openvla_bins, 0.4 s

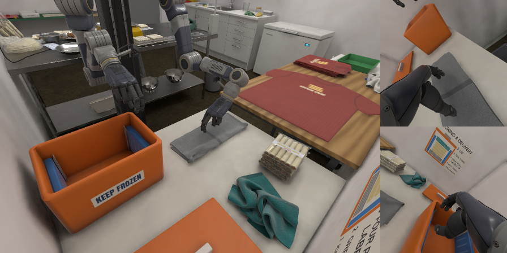R -183 -67 622, 15 89 42, 63 25 -74, 46, tips 15 17 124, 24 77 125, 6 77 125, -10 40 66, -22 39 59. L 102 -7 874, -4 78 62, 77 -37 52, 91, tips 15 6 124, 24 -100 125, 6 -100 125, -10 -40 66, -22 -39 59. Base. Camera 597, 5 -78 -62

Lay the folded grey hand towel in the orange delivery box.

128 128 128 128 128 128 121 128 128 128 128 128 128 128 128 128 128 128 128 128 128 128 128 130 129 128 128 128 240 128 128 128 128 128 128 128 128 128 128 128 128 128 128 128 128 128 128
